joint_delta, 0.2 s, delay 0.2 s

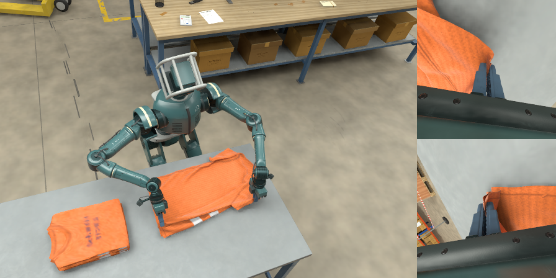R joints 86 74 -95 115 -128 63 -26, 513 -360 873, 59 -12 -80, -78 16 -60, 3. L joints 99 14 -113 51 -73 73 -68, 639 135 876, 13 -3 -99, 97 -20 14, 4. Torso joints 314. Base. Camera 1178 -677 2407, -50 41 -76, 54 84 9

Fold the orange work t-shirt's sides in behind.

R529461518425609542418498 L526494512491483474504498 B500500500
